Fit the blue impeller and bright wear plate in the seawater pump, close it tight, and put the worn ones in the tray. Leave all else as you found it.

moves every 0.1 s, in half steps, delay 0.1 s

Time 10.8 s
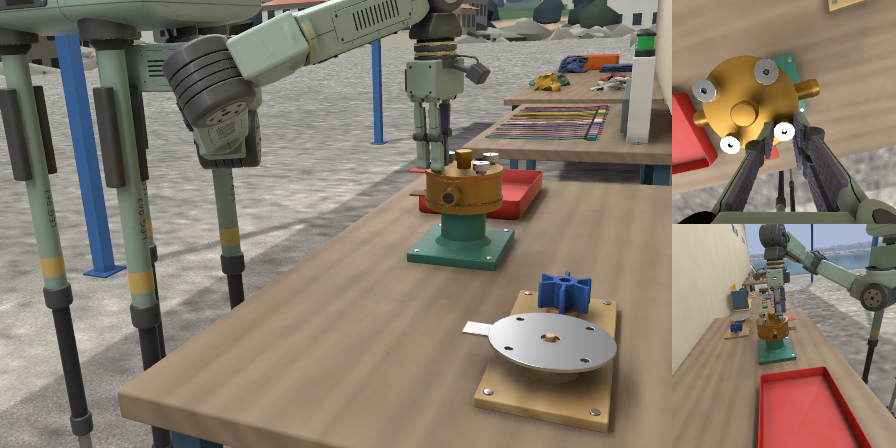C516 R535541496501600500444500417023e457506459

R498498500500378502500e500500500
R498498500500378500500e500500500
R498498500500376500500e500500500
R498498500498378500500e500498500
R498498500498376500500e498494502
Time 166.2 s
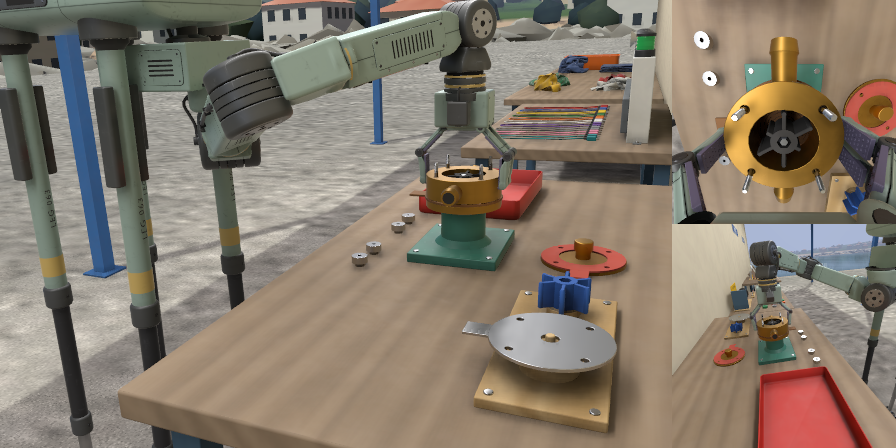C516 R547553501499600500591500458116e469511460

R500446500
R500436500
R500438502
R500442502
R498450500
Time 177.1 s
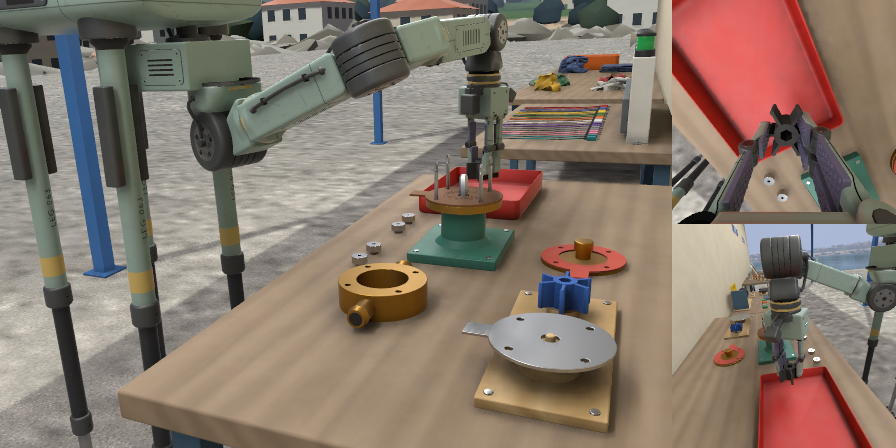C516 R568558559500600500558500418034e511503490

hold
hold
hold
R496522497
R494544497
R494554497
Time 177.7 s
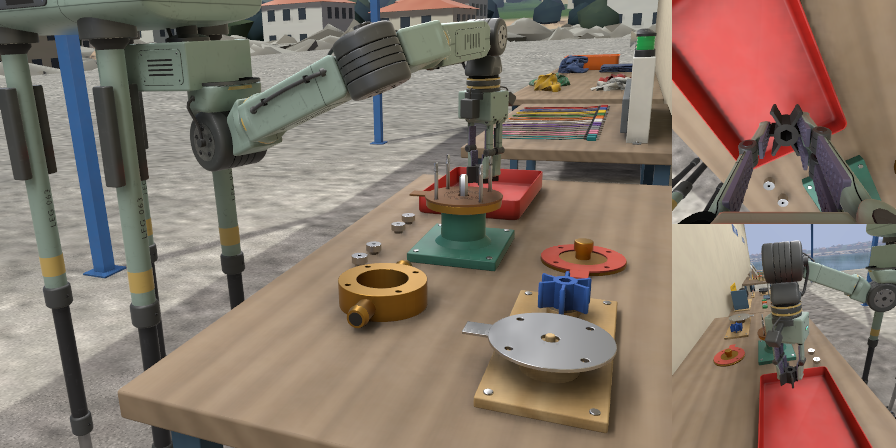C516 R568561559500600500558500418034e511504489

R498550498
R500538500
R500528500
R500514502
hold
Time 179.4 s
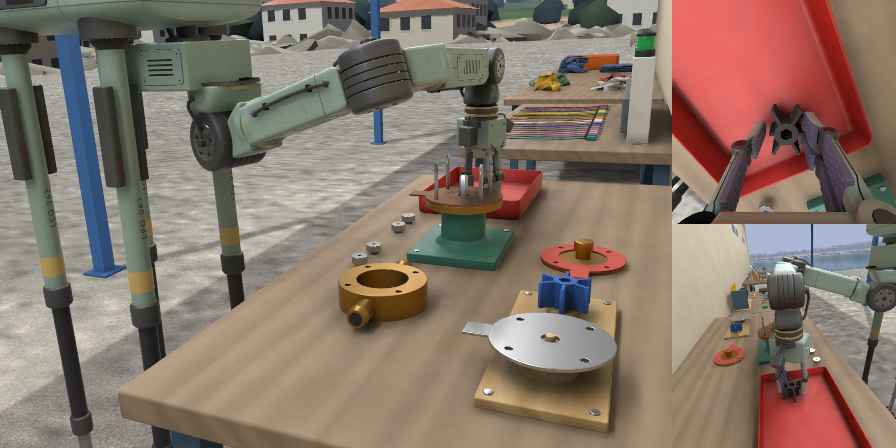C516 R567571559500600500558500418046e512509488

R491432491500516500500e484474498
R480418473500528500500e477488480
R464408452500538500500e458480468
R450412436500542500500e437464461
R442422427500542502500
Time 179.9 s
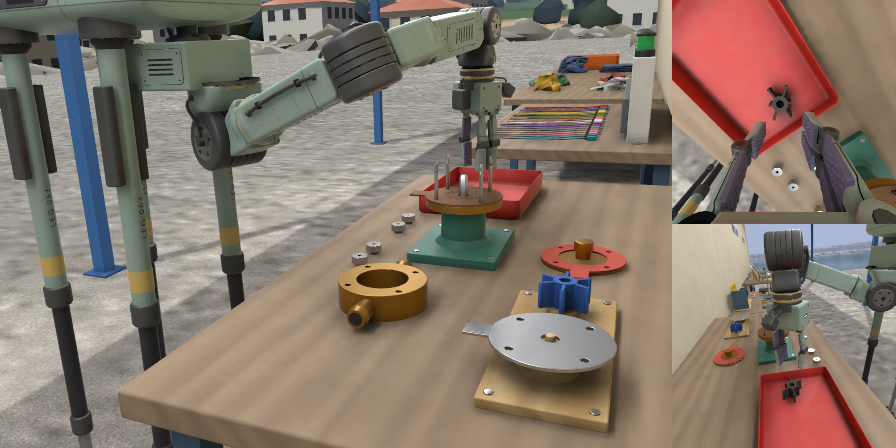C516 R563552553501600500541500409046e505503484

R437434418500542502500
R432444411500544502500
R428458409500544502500
R425472402500544502500
R425496402500542502500
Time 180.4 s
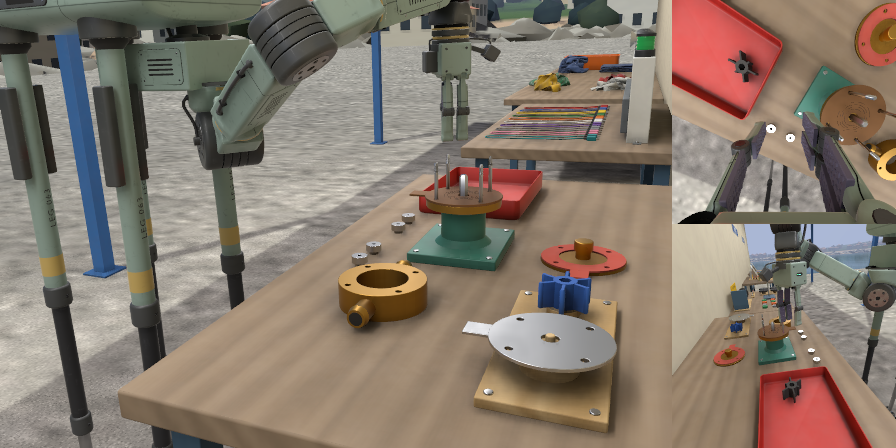C516 R546535532501600500502500400046e481494472

R426522407500542502500
R442550427500540502500
R463568450500534502500
R480568473500528502500
R490554488500520502500e483520490
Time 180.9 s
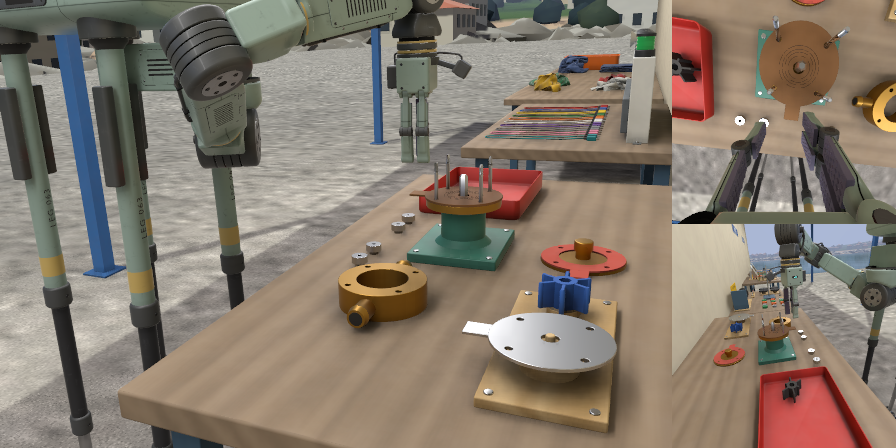C516 R530542511501600500466501406046e455498463

R496530497498510500500
hold
hold
hold
R500514498
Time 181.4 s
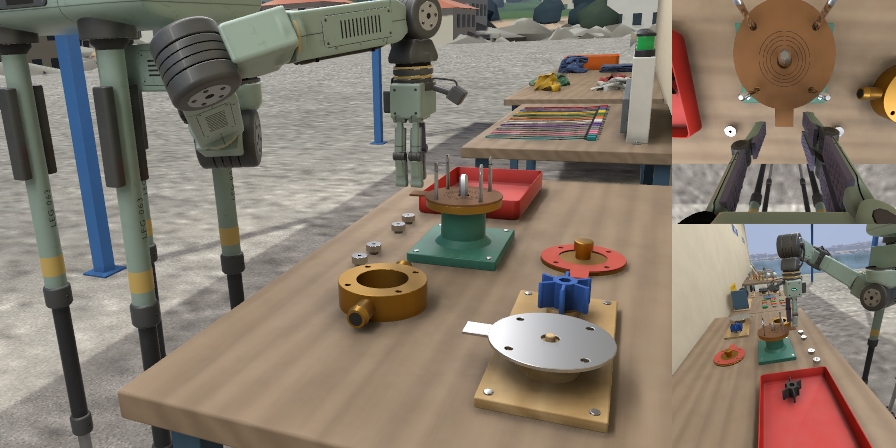C516 R528550509501600500458500409046e453501461

R500530498
R500532500
R500526502
hold
R500504500
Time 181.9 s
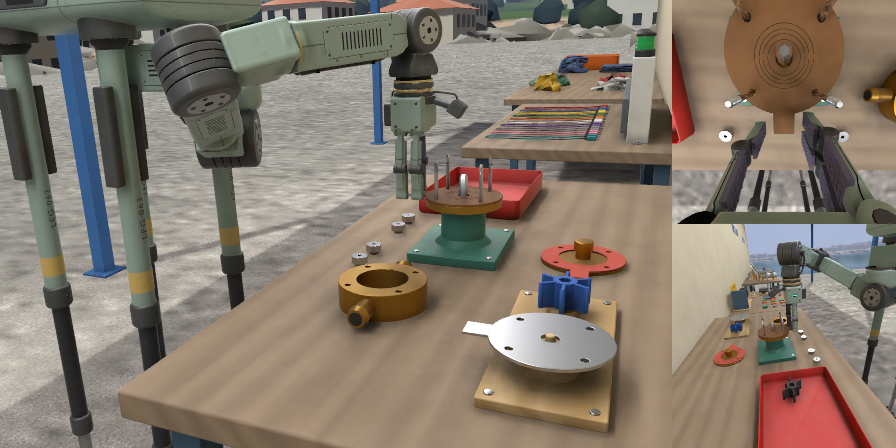C516 R529556509500600500458500409046e453503460

hold
hold
R500500500500500500466
hold
hold
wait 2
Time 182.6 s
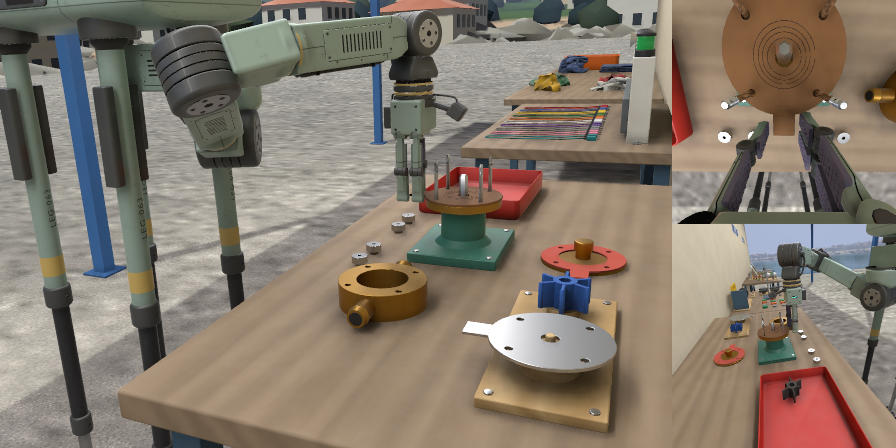C516 R529556509501600500458500409034e453503460

hold
hold
hold
hold
hold
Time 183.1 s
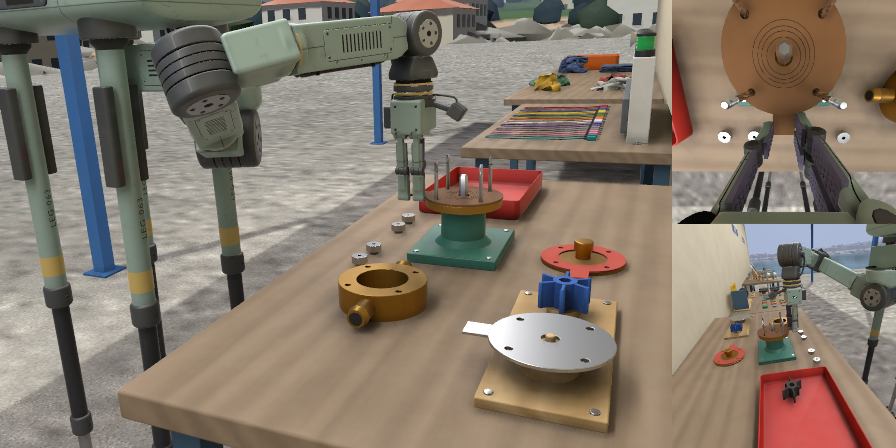C516 R528556509500600500458500409025e453503460

R500496500
R500490500
R500484500500500500500
R500480500
R500484500
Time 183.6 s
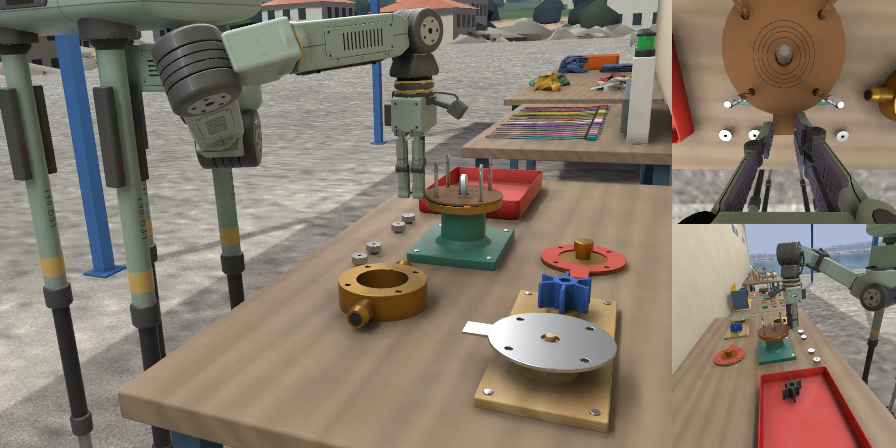C516 R528554509499600500458500409025e453502461

hold
R500494500
hold
hold
R500490500497500493500
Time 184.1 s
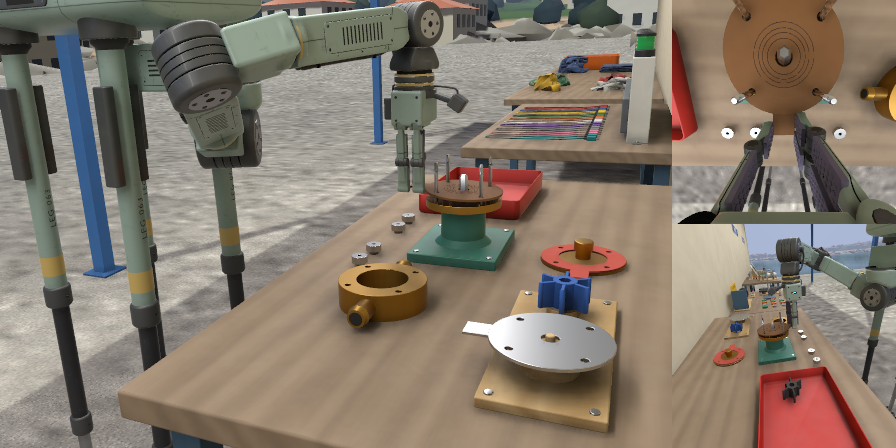C516 R528553509499600500458500409025e453502461

R500482500493500491500
R498472500
R498466500
R500462500
R500460500
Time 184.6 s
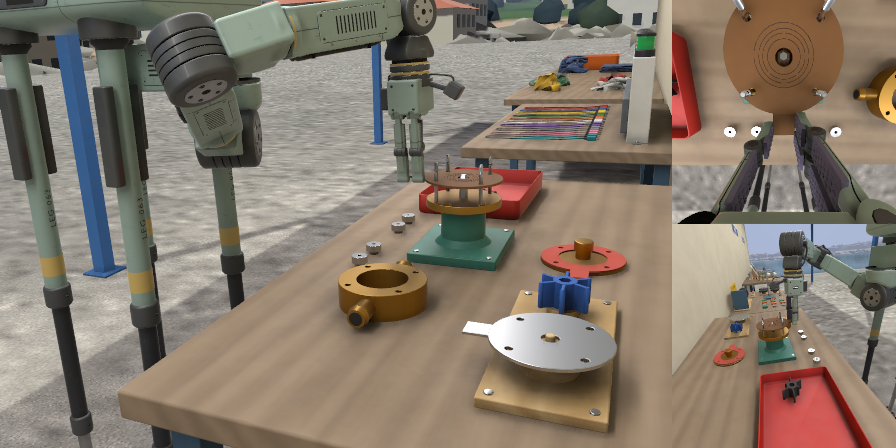C516 R528548509503600498458499409025e451499462

R500458500
R502460502
R506460513
R512464528e527484510
R526474558500502498500e566500507
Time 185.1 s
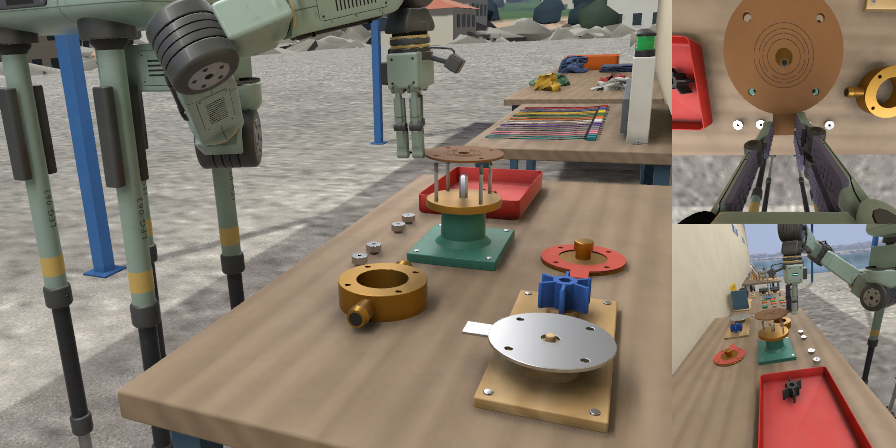C516 R529537510503600498458499409025e452495464

R538490586e593502515
R546504602e612506524
R545508607e613506532
R545512607502502498500e616516539
R545518607e606508549
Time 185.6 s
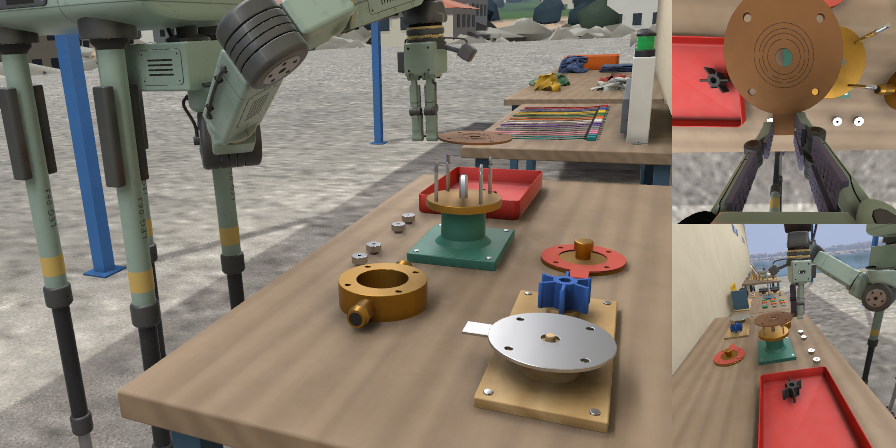C516 R538535532502600498457499410025e477495470

R546522605e597506556
R546522605500500498500e598516562
R546524605e593518568
R546528605500502498500
R546532604
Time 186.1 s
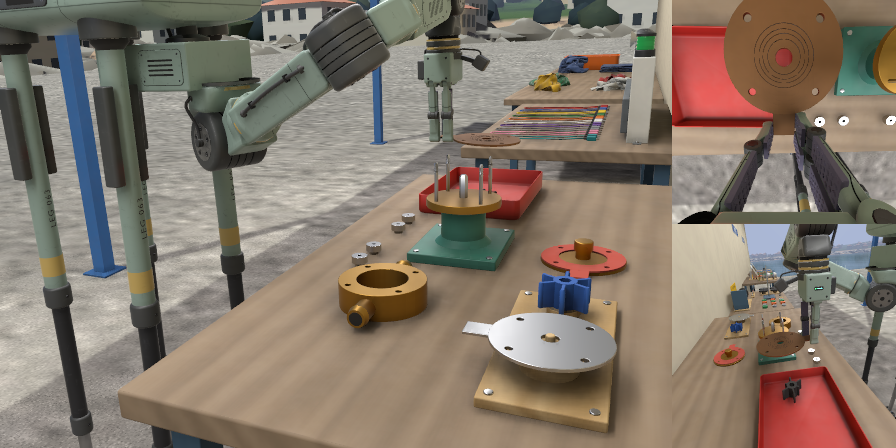C516 R550541561501600498456499410025e504499486

R544534599502502498500
R543538597
R541544595
R537548584
R531550567
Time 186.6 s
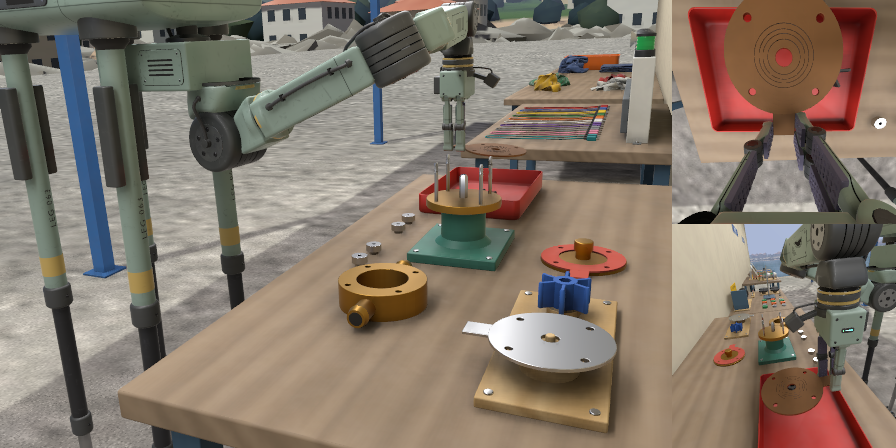C516 R561552588500600499455499411025e521501508

R520544541
R513536520500502498500
R507520507
R502506500
R500498498500500498500
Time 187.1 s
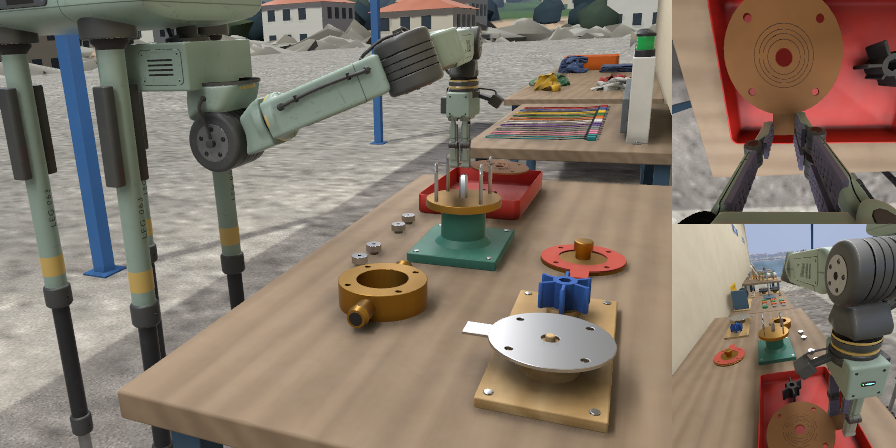C516 R566563599500600500454499411025e527506517

hold
hold
hold
R498518500497498495500
R496540499495494495500
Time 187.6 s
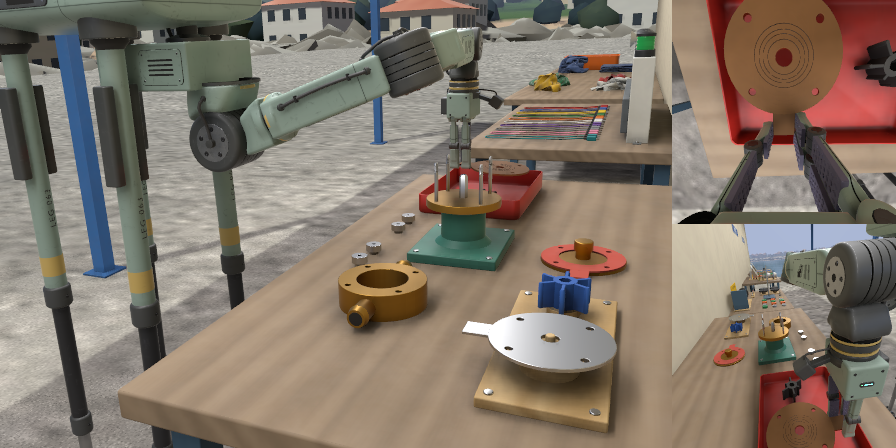C516 R566563599500600500454500411025e527506517

R496550499
R498544500
R500534500499500496500e507522497
R500526500e506520499
R500512500e502506500
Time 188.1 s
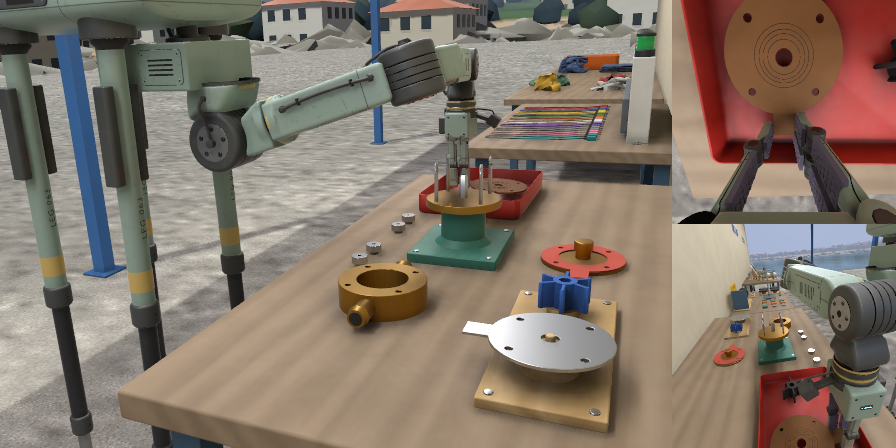C516 R566574598502600498456499410025e529511517

Re500498502
hold
hold
R500500500500500500521
hold
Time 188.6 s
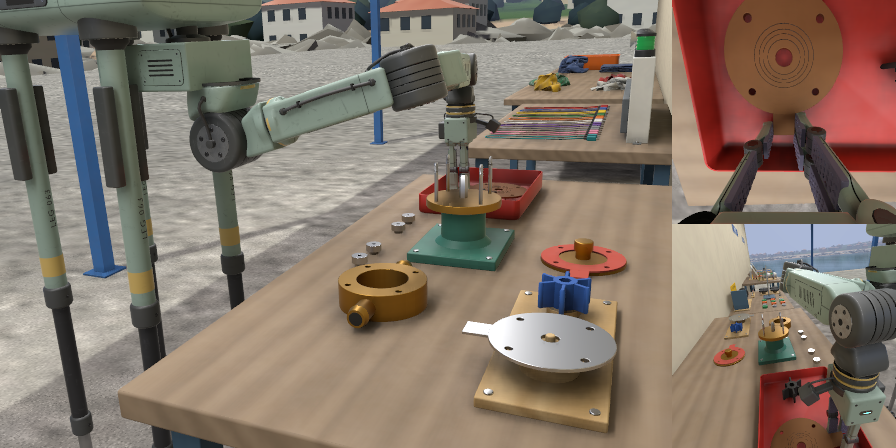C516 R566576599502600498456499410025e529512517

hold
hold
hold
hold
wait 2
R500496500
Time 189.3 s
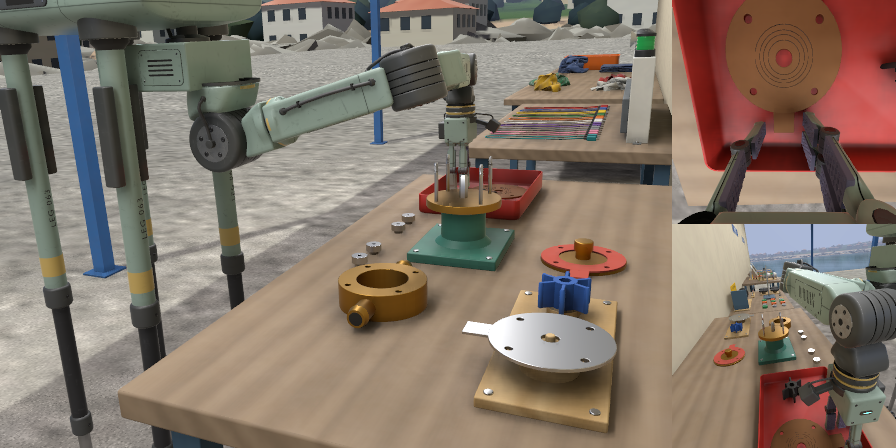C516 R566576599502600498456499410047e529512517

R500480500
R500464498
R497452490
R495446475
R490440446
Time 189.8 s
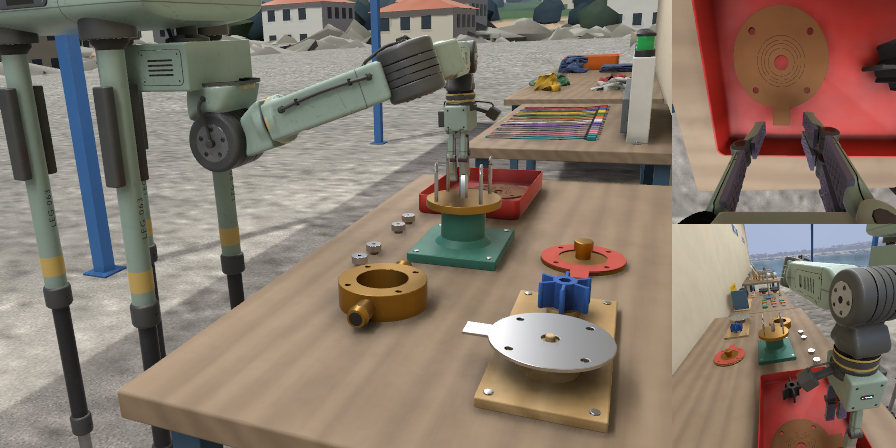C516 R565568597502600498456499410047e528509516

R485438421
R482440402
R480446398500500502500
R481450394
R479452392
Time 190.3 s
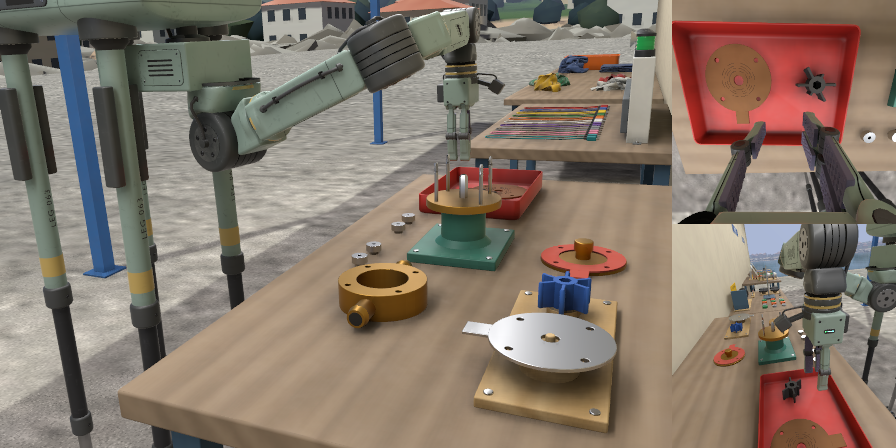C516 R561552574502600498456499410047e517502499

R479454390
R480456388
R478460388e434504438
R477464390
R480464388
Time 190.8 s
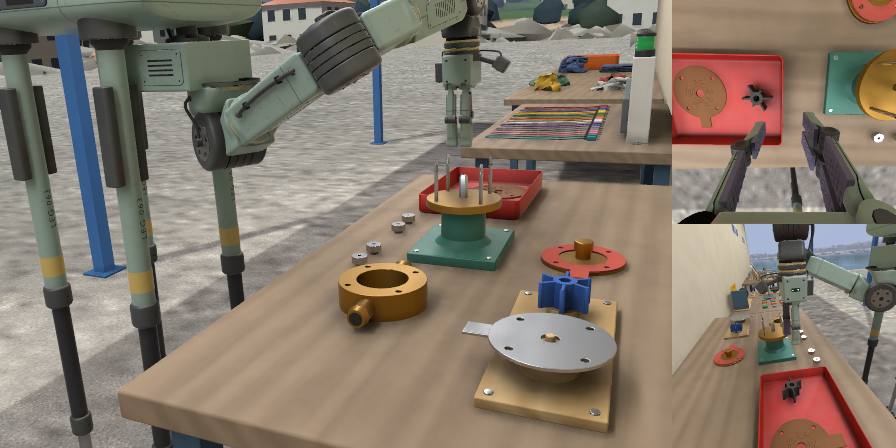C516 R556540545502600498456499410047e499499480

R480466388
R478468384500500502500
R478470384
R480472388
R478474386e432490478
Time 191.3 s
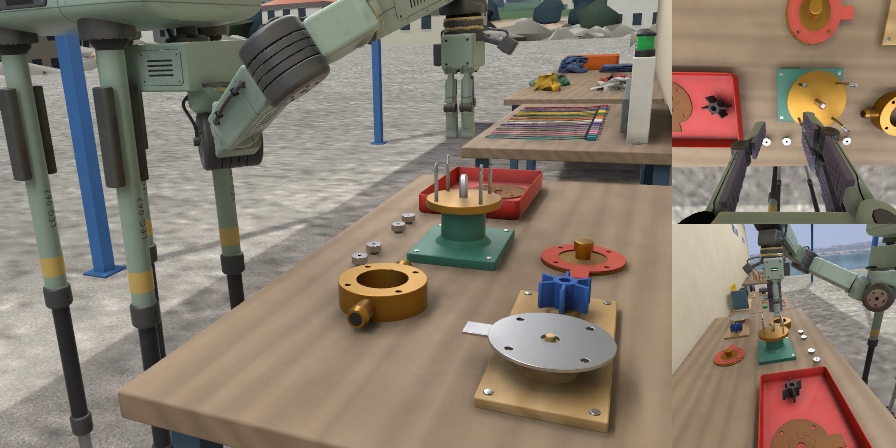C516 R549531511502600499456500410047e477502466

R478476386e434486484
R478478382
R480484386500498502500
R478486382e450488495
R476488381e452482499
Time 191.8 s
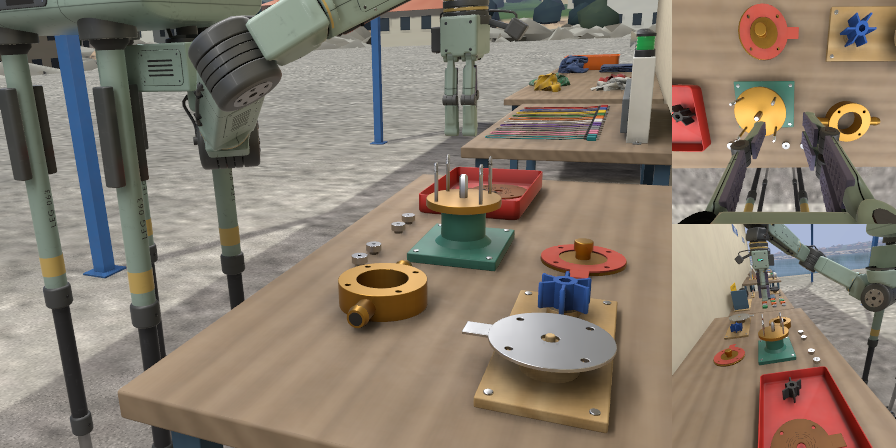C516 R544526484501600499457500410046e465501463

R476490381
R478496382
R480504384500500500500
R478508384
R478516384
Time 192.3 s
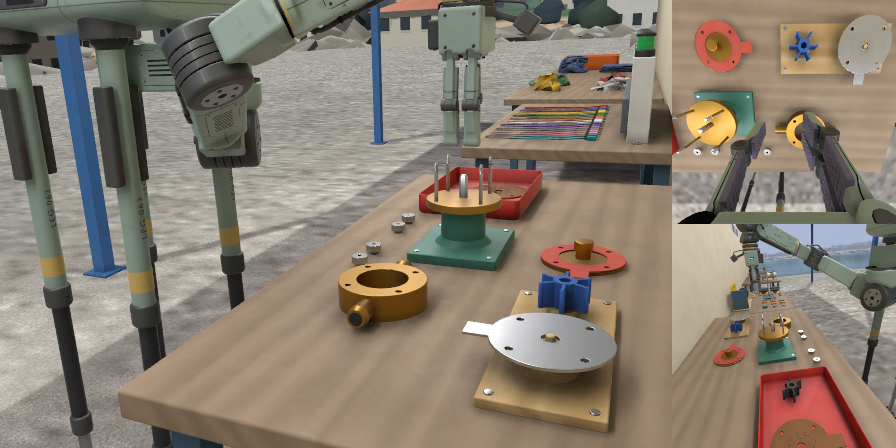C516 R538525452501600500457500410047e457501462

R480526388
R480534388
R481550392498500502500
R484564401
R488582413e505528491
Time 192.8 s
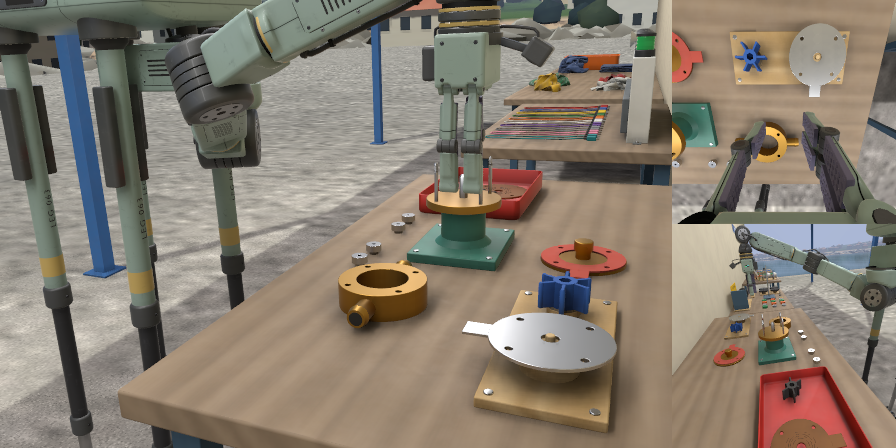C516 R532534422500600500457500410047e457506460

R490592432500498500500e497526492
R493594452e492536489
R498588471
R500574486
R501552496
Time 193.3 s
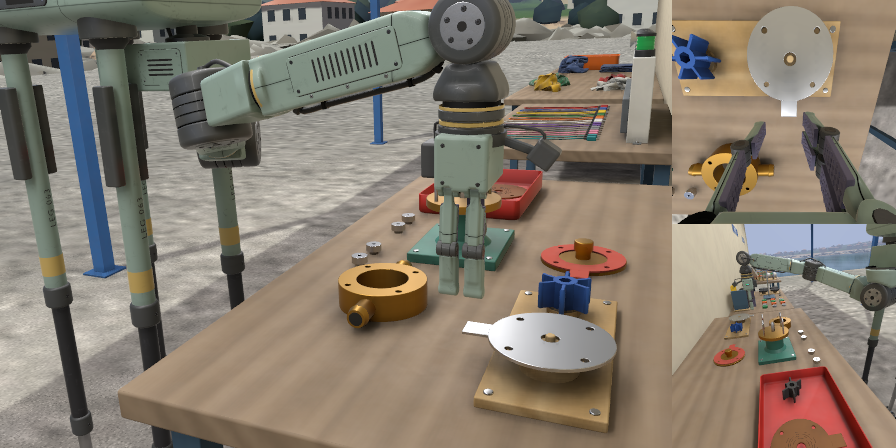C516 R530557408500600501458501409047e457515457

R500528500
R502510500
hold
hold
hold
R501516494
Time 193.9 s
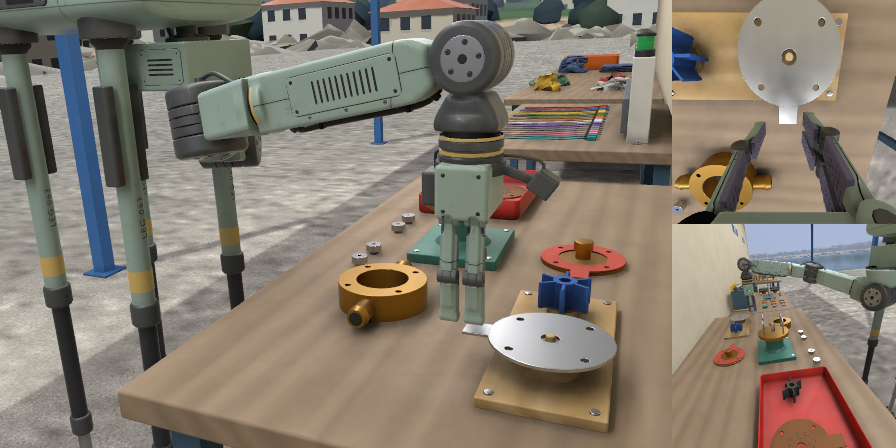C516 R530562408500600500458500409047e456518456

R502532488500502500500
R501538490
R501532496
R500516500
hold
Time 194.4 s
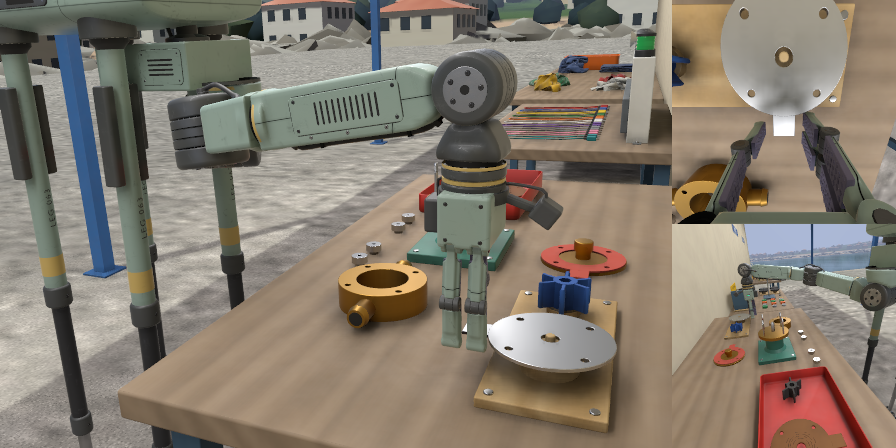C516 R530569406500600500457500410047e456522455

R500500500
hold
R500500500500500500466
hold
hold
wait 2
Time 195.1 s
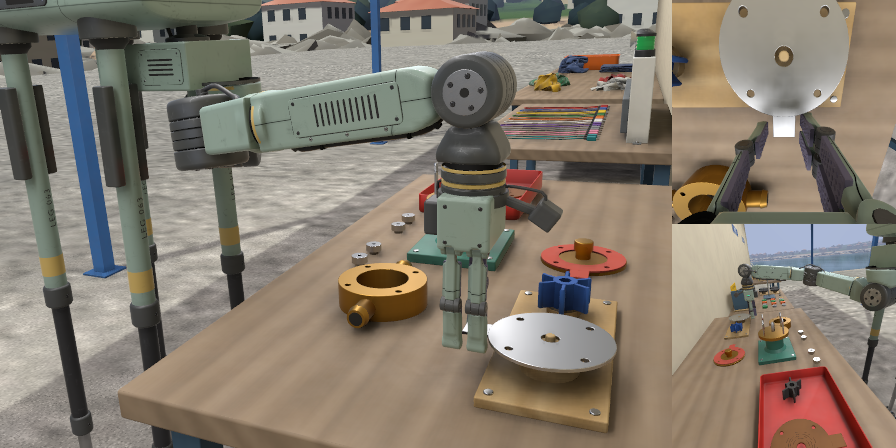C516 R530569406500600500457500410032e456522455

hold
hold
hold
hold
hold
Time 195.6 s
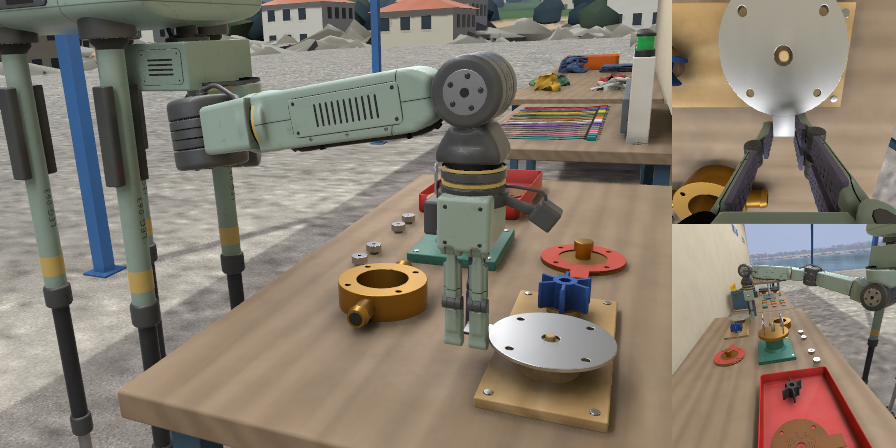C516 R530569406500600500457500410025e456522455

R500498500
R500490500
R500480500
R500474500
R500472500
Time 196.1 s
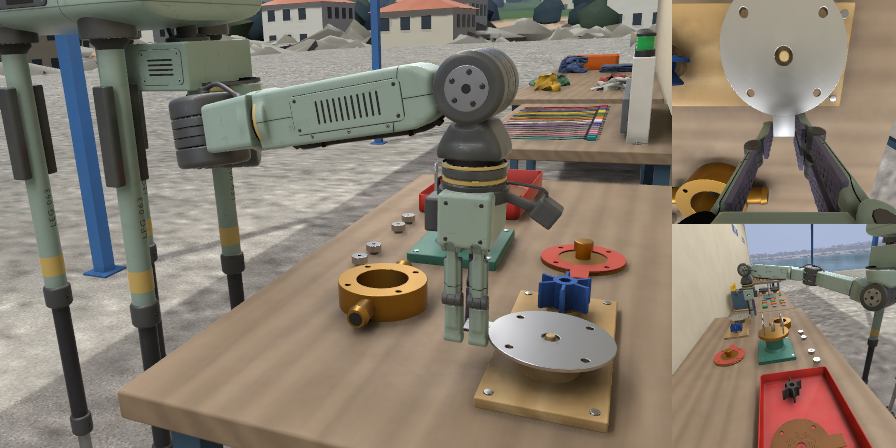C516 R530568407499600501457500410025e457521455

R500470498498500498500
R500474500
R500484500
R500494500498500498500
hold
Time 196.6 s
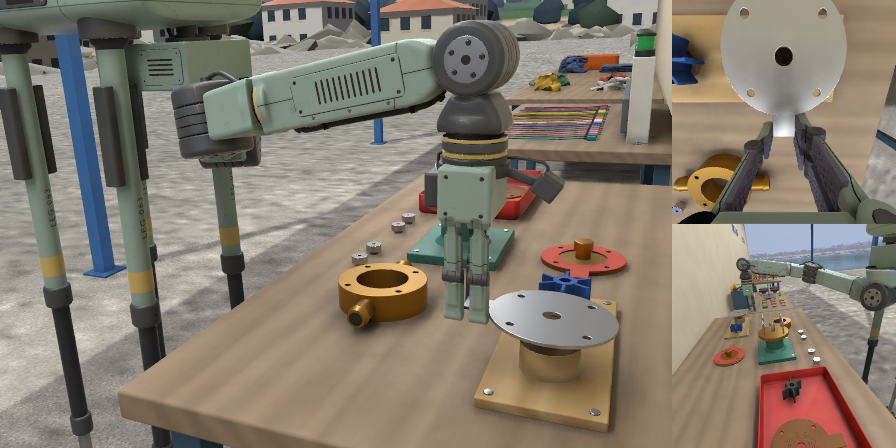C516 R530562407499600500457500410025e457518456

hold
R500474516
R501454538
R500442569499500496500
R499446593
R499450609
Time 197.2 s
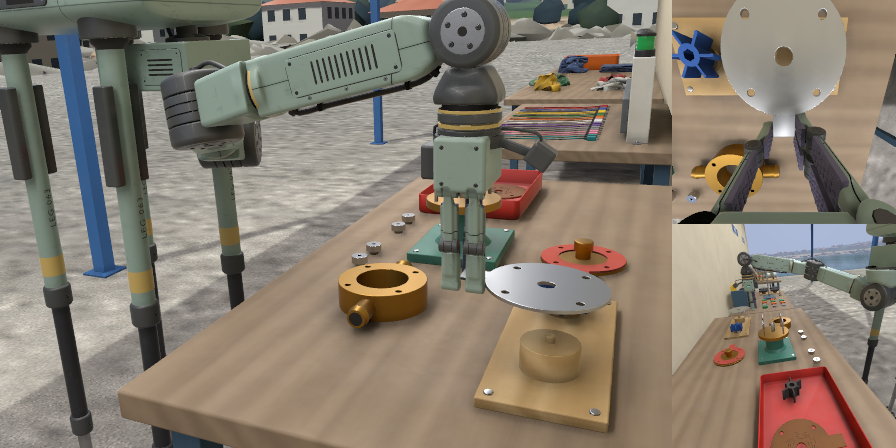C516 R530555414500600499457500410025e453514457

R498454615500500498500
R497456619
R497460617
R499462617501498496500
R499466617
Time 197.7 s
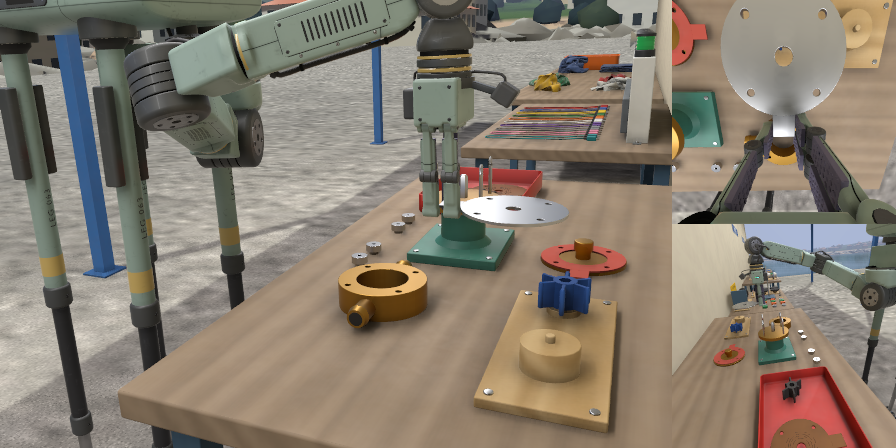C516 R530543444501600498457499410025e443507459

R499468617
R499470621
R499474621500500498500e511476510
R499476623
R501482623501500496500
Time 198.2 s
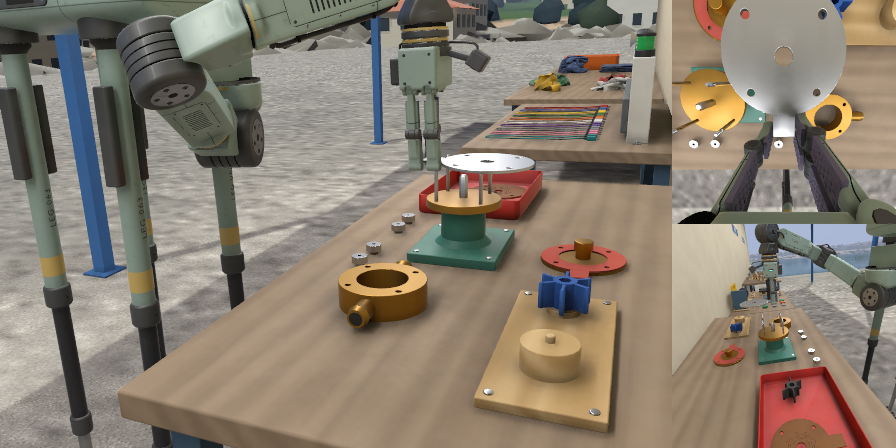C516 R529535476502600498458499409025e442500462

R501488621
R500500611
R499512593e543510496
R499526561e536532485
R502532531
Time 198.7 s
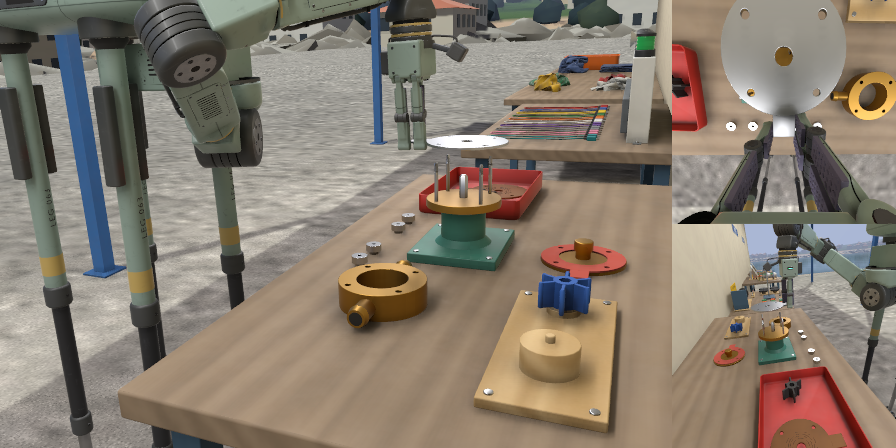C516 R528534505503600497458499409025e449494464

R503520510500500498500
hold
R500498500
hold
hold
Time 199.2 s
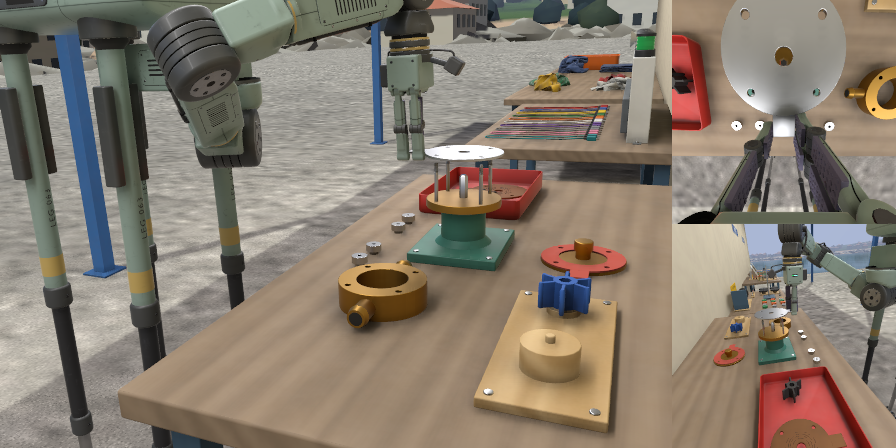C516 R528539509503600498458499409025e452498463

R500498500498502498500
R502500502
R500504502
R500508500
R500508500
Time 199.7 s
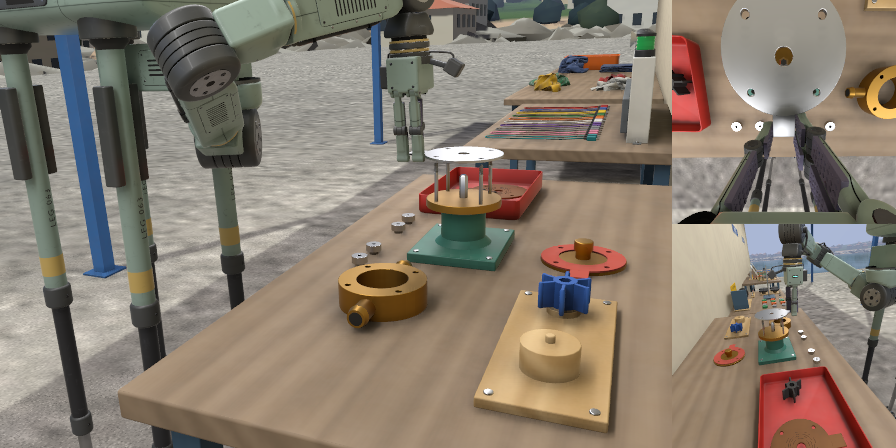C516 R528540509503600497457499410025e452498463

R500508500
R500510500
R500510500
R500508500
R500508500
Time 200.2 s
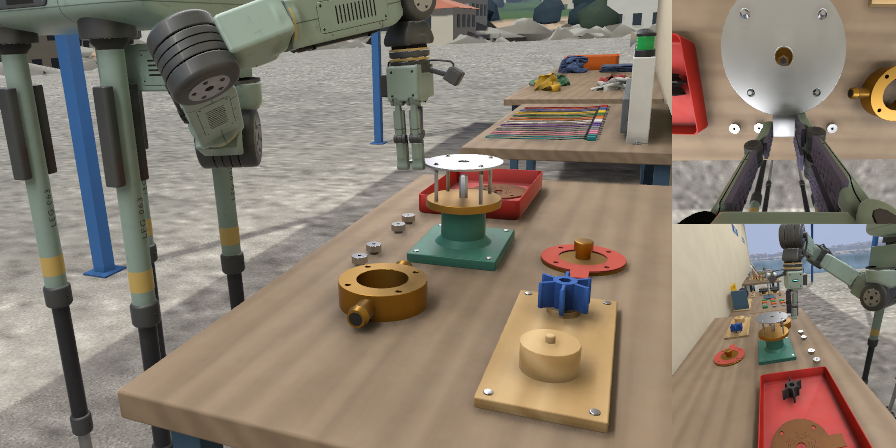C516 R528543509503600497457499410025e452499462

R500508500
R500508500
R500508500
R500510500
R500508500
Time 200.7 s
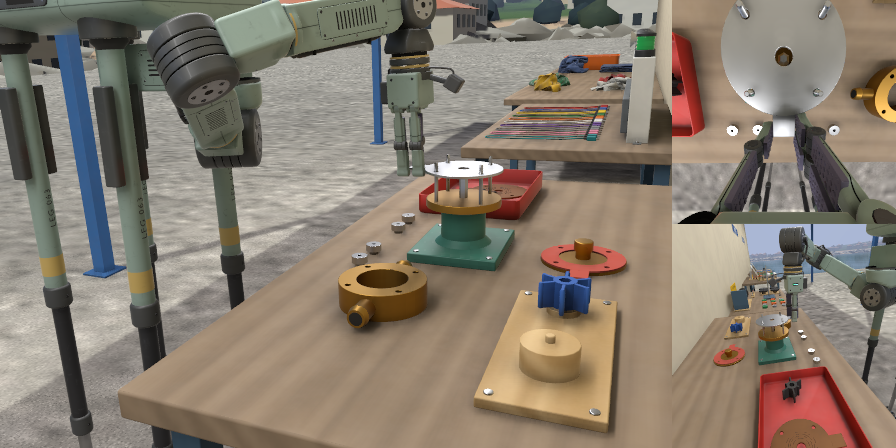C516 R528546509503600497457499410025e452500462

R500508500
R500508500
R500510500
R500508500
R500508500
